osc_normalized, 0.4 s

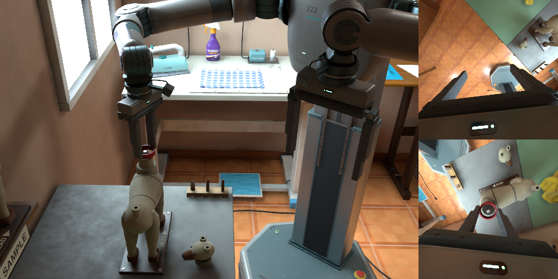R 603 -277 274, 0 0 -100, 99 15 0, 50. L 596 232 458, 0 0 -100, 0 -100 0, 128. Base. Camera 1258 498 920, -66 -54 -52, -64 77 0

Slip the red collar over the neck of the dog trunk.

[0.001, -0.003, -0.025, -0.013, -0.001, 0.000, 0.36, 0.000, 0.000, 0.000, 0.000, 0.000, 0.000, -1.00, 0.000, 0.000, 0.000]
